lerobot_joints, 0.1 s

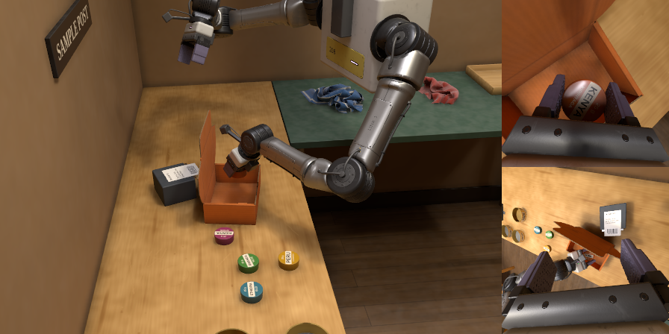R joints 69 45 -52 121 70 -89 -117, 512 -165 447, 44 31 -84, 13 -95 -28, 94. L joints 37 21 -72 103 -138 59 0, 426 -55 111, 19 -55 -81, -95 -32 0, 56. Torso joints 470. Base. Camera 936 1309 985, -33 -79 -51, -92 39 -2
{"right_j1.pos": 69.3, "right_j2.pos": 45.4, "right_j3.pos": -52.2, "right_j4.pos": 121.1, "right_j5.pos": 70.5, "right_j6.pos": -89.0, "right_j7.pos": -117.4, "right_grip.pos": 100, "left_j1.pos": 37.3, "left_j2.pos": 21.1, "left_j3.pos": -71.5, "left_j4.pos": 102.5, "left_j5.pos": -138.1, "left_j6.pos": 58.8, "left_j7.pos": -0.2, "left_grip.pos": 60, "t1.pos": 470.4, "forward.pos": 0.0, "left.pos": 0.0, "turn_left.pos": 0.0}

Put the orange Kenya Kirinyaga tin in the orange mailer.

{"right_j1.pos": 69.3, "right_j2.pos": 45.4, "right_j3.pos": -52.2, "right_j4.pos": 121.1, "right_j5.pos": 70.4, "right_j6.pos": -89.0, "right_j7.pos": -117.3, "right_grip.pos": 100, "left_j1.pos": 35.8, "left_j2.pos": 18.5, "left_j3.pos": -72.6, "left_j4.pos": 95.8, "left_j5.pos": -139.1, "left_j6.pos": 54.5, "left_j7.pos": -2.6, "left_grip.pos": 50, "t1.pos": 470.3, "forward.pos": -0.1, "left.pos": 0.1, "turn_left.pos": 0.0}
